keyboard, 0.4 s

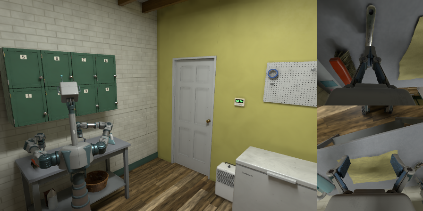R -859 792 1887, 0 100 0, -81 0 -58, 96. L -1313 935 1942, 0 100 1, 78 0 63, 0. Base. Camera 1000, 0 19 98, 100 0 0

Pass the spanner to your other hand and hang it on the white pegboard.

L> d8 f19 s16 e3 z44
